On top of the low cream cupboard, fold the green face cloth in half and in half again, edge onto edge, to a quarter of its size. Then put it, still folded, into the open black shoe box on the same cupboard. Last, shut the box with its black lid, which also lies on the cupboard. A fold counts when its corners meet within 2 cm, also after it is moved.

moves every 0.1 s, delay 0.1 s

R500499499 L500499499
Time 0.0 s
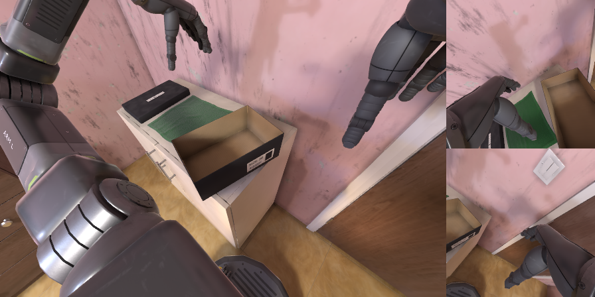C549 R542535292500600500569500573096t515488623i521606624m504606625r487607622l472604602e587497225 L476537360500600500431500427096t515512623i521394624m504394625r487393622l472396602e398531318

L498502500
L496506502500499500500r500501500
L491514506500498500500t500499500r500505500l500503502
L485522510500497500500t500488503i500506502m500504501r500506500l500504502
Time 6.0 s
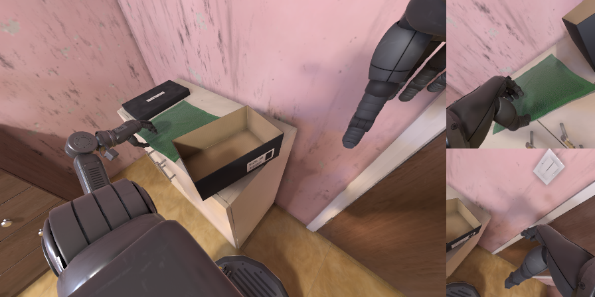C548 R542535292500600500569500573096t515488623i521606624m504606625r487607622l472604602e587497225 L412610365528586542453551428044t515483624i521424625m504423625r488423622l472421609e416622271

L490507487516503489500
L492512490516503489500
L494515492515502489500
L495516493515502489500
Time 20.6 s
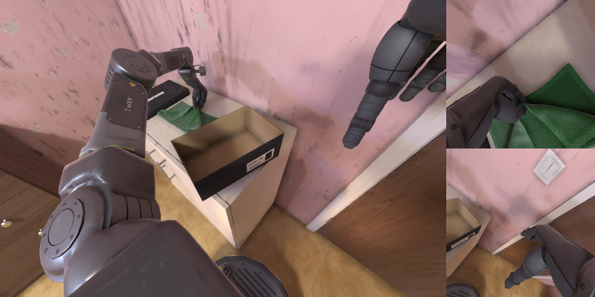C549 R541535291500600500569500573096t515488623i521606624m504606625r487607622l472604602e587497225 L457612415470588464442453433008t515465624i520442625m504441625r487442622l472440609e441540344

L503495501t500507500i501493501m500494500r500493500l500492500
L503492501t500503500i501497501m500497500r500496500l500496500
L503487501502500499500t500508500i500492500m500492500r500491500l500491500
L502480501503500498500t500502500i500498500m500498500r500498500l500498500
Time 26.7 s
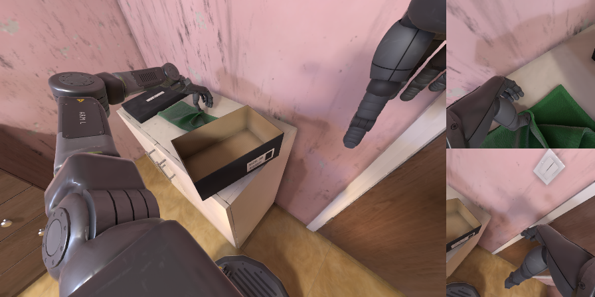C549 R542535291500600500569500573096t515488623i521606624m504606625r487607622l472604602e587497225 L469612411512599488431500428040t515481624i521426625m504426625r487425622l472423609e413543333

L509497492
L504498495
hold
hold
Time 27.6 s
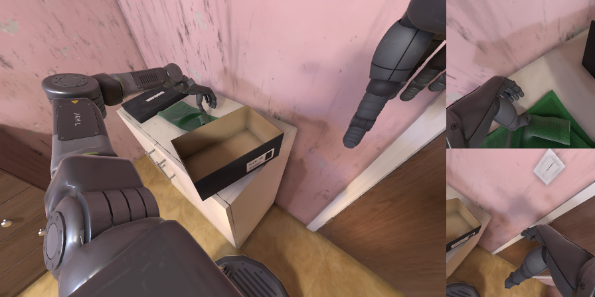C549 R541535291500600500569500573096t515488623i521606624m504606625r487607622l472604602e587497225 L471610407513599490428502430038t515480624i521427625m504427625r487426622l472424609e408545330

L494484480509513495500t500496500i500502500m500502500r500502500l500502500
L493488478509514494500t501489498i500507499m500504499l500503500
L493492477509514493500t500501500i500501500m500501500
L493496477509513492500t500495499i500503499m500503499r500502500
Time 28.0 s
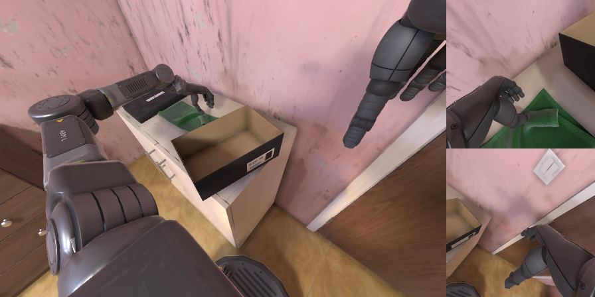C549 R542535292500600500569500573096t515488623i521606624m504606625r487607622l472604602e587497225 L469605400519598499418515445026t516472623i521431625m504430625r487429622l472427609e399557322

L493499478509512492500t499505501i500499500m500500501r500501500
L494500478509513492500t500502501i500501501m500501501r500502500l500501500
L494500479508512492500t500499500i500500501m501500500
L494501481507511493500t500501501m500501500
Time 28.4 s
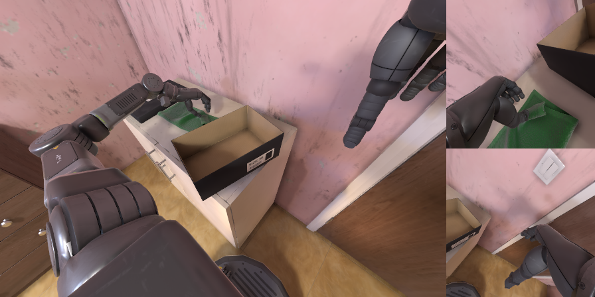C549 R542535292500600500569500573096t515488623i521606624m504606625r487607622l472604602e587497225 L467605392530595508412531464029t515475624i521431625m504431626r488430622l472428609e394570313

L496504485505508495500
L498508490504506497500t500502500
L499511495
L500512498
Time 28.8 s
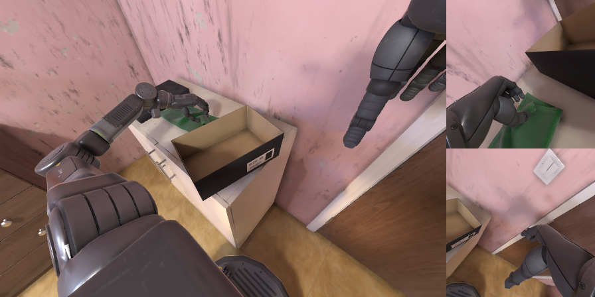C549 R542535292500600500569500573096t515488623i521606624m504606625r487607622l472604602e587497225 L465607387537592511411539476029t515475625i521431626m504431626r488431622l472428609e393577309

L500510499
L500506500t500498500i500503500m500503500r500503500l501503500
L501502500500500499500t500497499m500502499
L502500500500500497500t501487497i500507498m500504498r500505500l500506500
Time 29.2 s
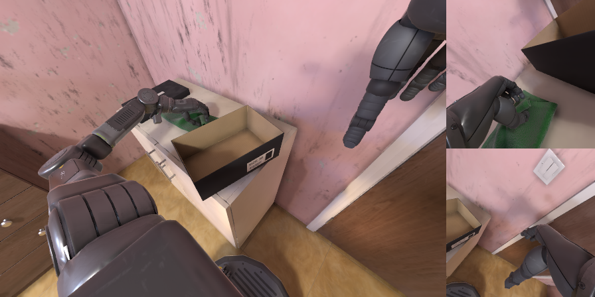C549 R542535292500600500569500573096t515488623i521606624m504606625r487607622l472604602e587497225 L465611387538592511411539476027t515474624i521433626m504433626r488432622l472430610e393578309

L502500499501500497500t500497501i500504500m500504500
L502500499501500497500t500499501i500504500r500505500l500505500
L503499499501500496500t499501502m500503501l500504500e501504498
L502500500501500495500t500497500i500504500m500505500r500506500l500505500e501505498
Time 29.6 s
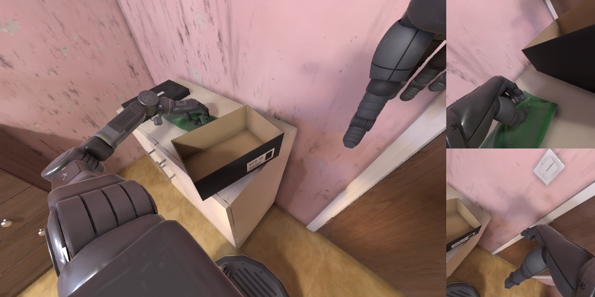C549 R542535292500600500569500573096t515488623i521606624m504606625r487607622l472604602e587497225 L466612387542590511413543476017t515470624i521438625m504437625r488438622l472436610e394580308

L502500500502500495500t500496500i500504500m500505500
L502501499502500495500t500495500i500504500m500505500r500506500l500506500
L502499499502500493500t500496500i500505500m500505500r500506500l500506500
L501500499502500493500t500495500i500505500m500505500r500506500l501506500
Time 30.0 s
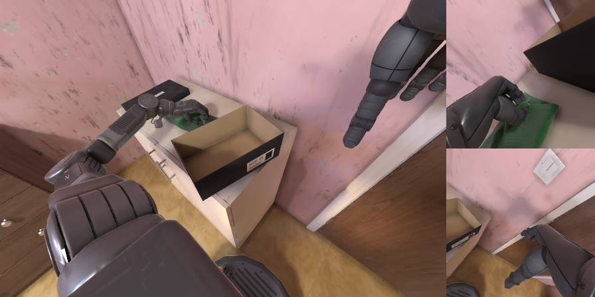C549 R542535292500600500569500573096t515488623i521606624m504606625r487607622l472604602e587497225 L467612387548587513416550477009t515466625i521442625m504442625r487444622l472441610e395584307

Lt500495500i500505500m500505500r500506500l501506500
Lt500494500i500506500m500506500r500506499l500506500
L502496500500498501500t500492499i500507499m500506499
L504494500499497502500t500496499i500508498m500507499l500503499
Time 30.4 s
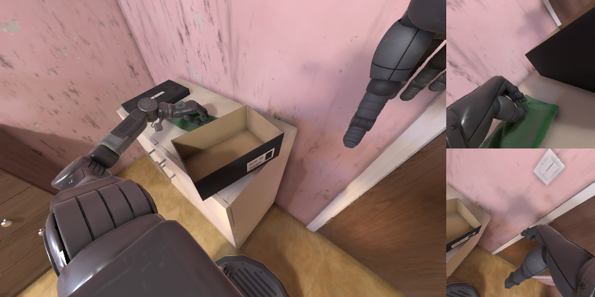C549 R542535292500600500569500573096t515488623i521606624m504606625r487607622l472604602e587497225 L467612388553584515419555478004t515465626i521446627m504447627r487451622l472449610e395586306

L505489500498495505500t501481494i499510496m501506497r500501500
L507487501497492508500t503466486i498517493m501509495
L509487501496490510500t506453474i497523488m501512492
L510490501495488510500t506454474i498525488m501512493
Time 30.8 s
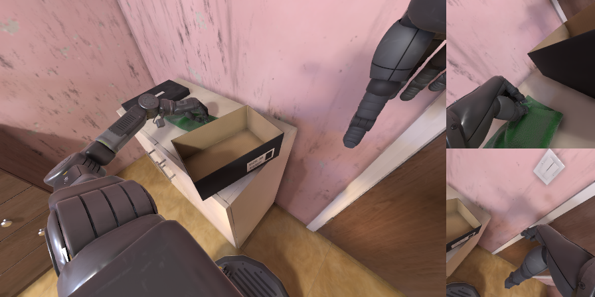C549 R542535292500600500569500573096t515488623i521606624m504606625r487607622l472604602e587497225 L469609388544588516417547469000t514463626i520448626m504450626r487453621l472451609e392578307

L510492501495487511500t507454474i499525487
L510494502495486511500
L510495502494486511500
L510496501494487509500
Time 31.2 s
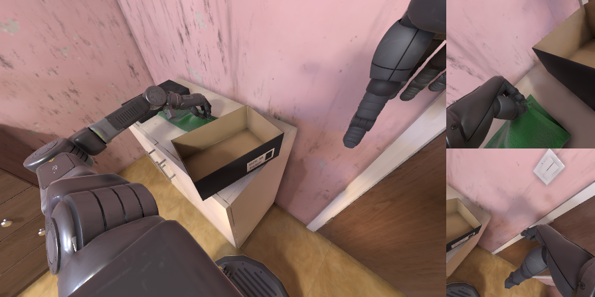C549 R542535292500600500569500573096t515488623i521606624m504606625r487607622l472604602e587497225 L472606389527595516419532451000t515462625i522448626m504450626r487453621l472451609e392567311

L508496501496490507500
L505496501498493505500
L502497500499496503500
hold
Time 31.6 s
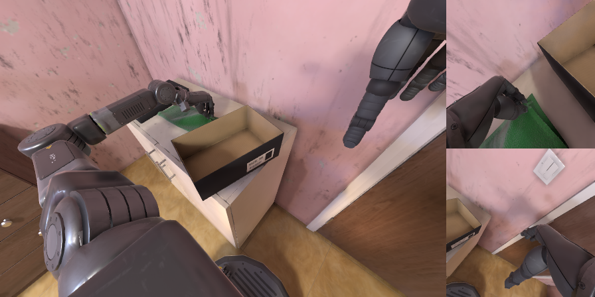C549 R542535292500600500569500573096t515488623i521606624m504606625r487607622l472604602e587497225 L475606390517598514423522440000t515462625i522448626m504450626r487453621l472451609e393563315

hold
hold
L501500499502499497500e497500496
L502502499505498494500
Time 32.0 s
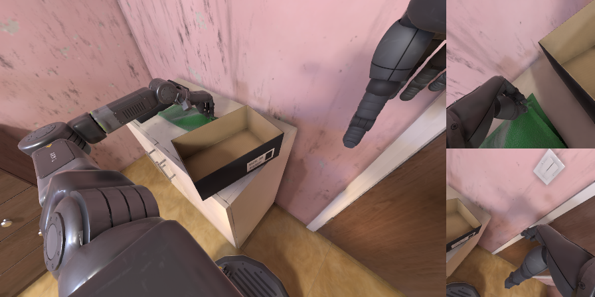C549 R542535292500600500569500573096t515488623i521606624m504606625r487607622l472604602e587497225 L475606390517597514424523439000t515462625i522448626m504450626r487453621l472451609e393563314

L503505499509496490500
L503507499511495487500m501513493
L503507499512494487500
L504507498510494489500
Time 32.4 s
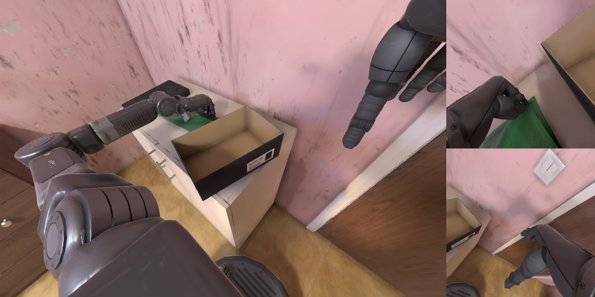C549 R542535292500600500569500573096t515488623i521606624m504606625r487607622l472604602e587497225 L476609391531591529433542439000t515462625i522448626m503450626r487453621l472451609e390568309

L504508497505495494500
L503509497499496500500t506455474i496526487
L502507498493496507500
L502505498489497511500
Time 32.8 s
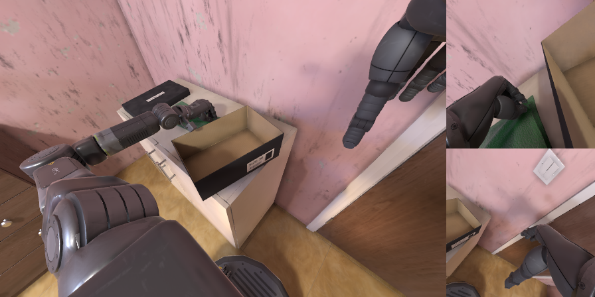C549 R542535292500600500569500573096t515488623i521606624m504606625r487607622l472604602e587497225 L477612390530590531438544435000t515462625i522448626m502450626r487453621l472451609e390572307

L501503498486497513500
L501503499485498513500
L501501499485498514500
L501501499486498513500
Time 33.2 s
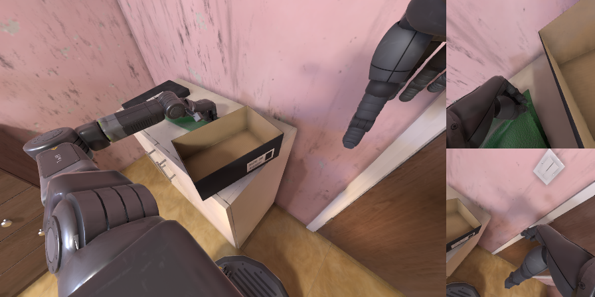C549 R542535292500600500569500573096t515488623i521606624m504606625r487607622l472604602e587497225 L477614390512598513434518427000t515462625i522448626m502451625r487453621l472451609e395563317

L500501499488498511500
L500501499491498508500
L501500500495499505500t505464482i497518491m502507495r500498500l500497501
L502500501t502481493i498508496m502502498r500496500l500496500
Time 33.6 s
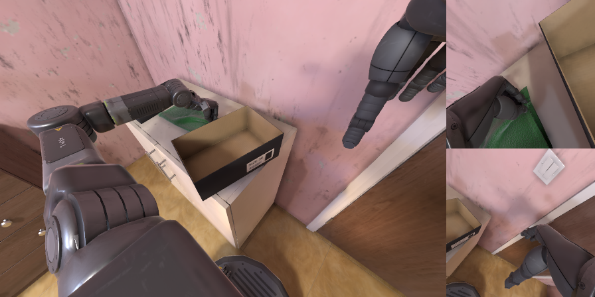C549 R542535292500600500569500573096t515488623i521606624m504606625r487607622l472604602e587497225 L477615389500600500435501424000t515462625i522448626m502451625r487453621l472451609e399555323

L502500502t500500499i499493501m501493500r500492500l500489501
L502499502t500497499i498500499m501498500r500495500l500496500
L503499502t501503499i499496499m501493500r500492500l500494500
L503499502t501500499i499499498m501497500r500497500l500499500
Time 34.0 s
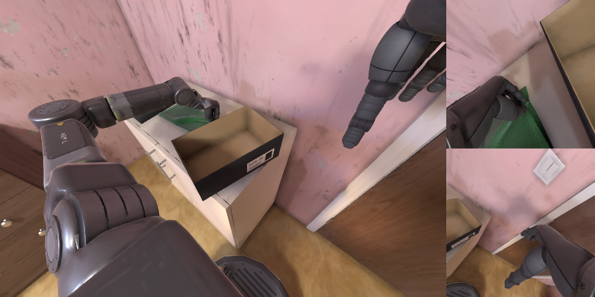C549 R542535292500600500569500573096t515488623i521606624m504606625r487607622l472604602e587497225 L478615390500600500435500424003t514463625i521444626m504445625r487445621l472443609e401553324

L503499502t501506499i499493498m501491500r500493500l500493500
L502499502t501503499i500496499m500496500r500498500l500497500
L503499501t501509499i500491499m500493500r500493500l500493500
L503498501t500505500i501496501m500497500
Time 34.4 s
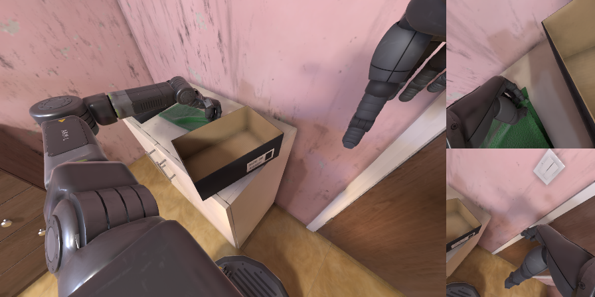C549 R542535292500600500569500573096t515488623i521606624m504606625r487607622l472604602e587497225 L478615391500600500435500424014t515467623i520438624m504438625r487440621l472438609e402551326

L503498502t500509501i500492501m500491500r500490500l501491500
L502498502t500504501i500497501m500494500r500494500l500494500
L502499502t500508500i500492500m500491500r500491500l500490500
L502498501t500508500i500493500m500493500r500492500l500492500
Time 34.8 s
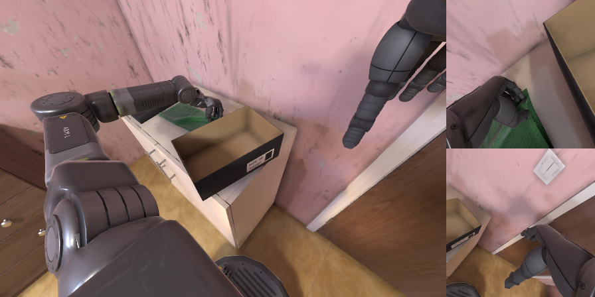C549 R542535292500600500569500573096t515488623i521606624m504606625r487607622l472604602e587497225 L479615392500600500435500424029t515475624i521431625m504430625r487430621l472428610e403550327

L502498500
Lr500497500
L500496499
L500492499
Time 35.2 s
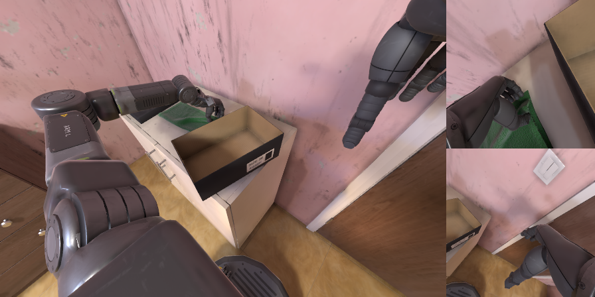C549 R542535292500600500569500573096t515488623i521606624m504606625r487607622l472604602e587497225 L480615393500600500435500424041t515481624i521425625m504425625r487424621l473423610e404549327

L499485500500499500500
L496479500500497500500t500502500i500498500m500498500r500498500l500498500
L489474503500493500500
L483471505500488500500t500503500i500497500m500498500r500497500l500497500
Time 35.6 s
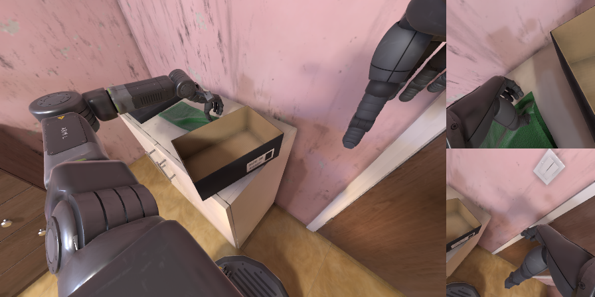C549 R542535292500600500569500573096t515488623i521606624m504606625r487607622l472604602e587497225 L478608394500600500439500421044t515483624i521424625m504423625r487423621l473421610e402551326

L478470507500485500500i500497500m500498500l500497500
L477471508500484500500t500502500m500498500r500498500
L481477507500486500500
L487483504500490501500t500501500
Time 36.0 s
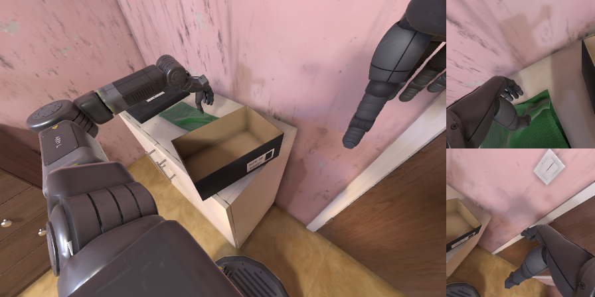C549 R542535292500600500569500573096t515488623i521606624m504606625r487607622l472604602e587497225 L469597397501600500456500410049t515485624i521421625m504421625r487421621l472418610e400554323

L493491501
hold
hold
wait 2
L500501496500502500500
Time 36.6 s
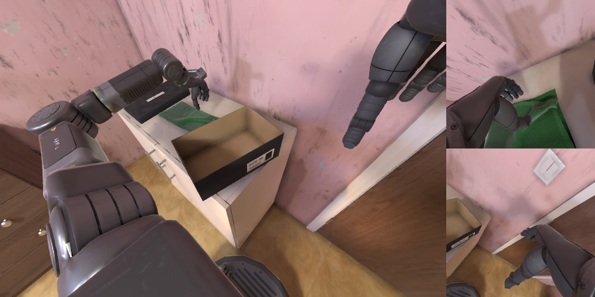C549 R542535292500600500569500573096t515488623i521606624m504606625r487607622l472604602e587497225 L468595398500600500460500408049t515485624i521421625m504421625r487420621l472418610e399554323

L500503492500506499500t500499500i500501500m500502500r500501500l500501500
L499507485499511499500t500495500i500502500m500501500
L498510480497515499500t500498500m500502500r500502500e491515489
L497513477496517499500t500495500i500502500r500502500l500502500e491515488
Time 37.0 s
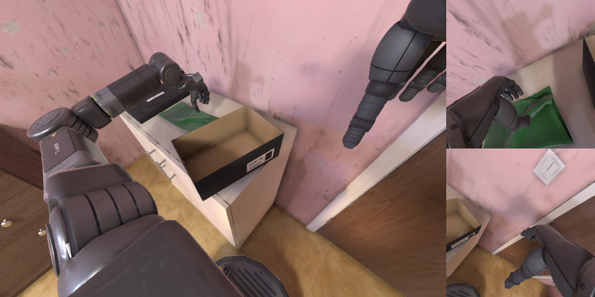C549 R542535292500600500569500573096t515488623i521606624m504606625r487607622l472604602e587497225 L467598393501600498448498415045t515482624i521423625m504422625r487421621l472419610e397559320

L497514476497519499500t501489499i500506500m500503500r500503500l500503500e492515488
L498514476497519499500t500499500i500500501m499500500
L498514477497518499500t500493499i500504500m500503500r500502500l500502500
L499516481497514499500t499505500i501500500m500502500
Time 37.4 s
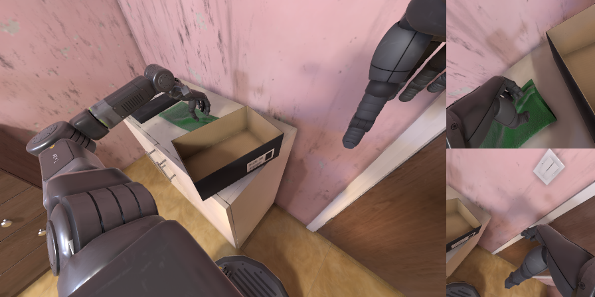C549 R542535292500600500569500573096t515488623i521606624m504606625r487607622l472604602e587497225 L466604384501600493428496431038t515477624i521425626m504424625r487424621l472422610e394565316

L500517487498510500500m500502500r500501500
L502516493499505500500t500505501i500499500
L503515498
L506512502
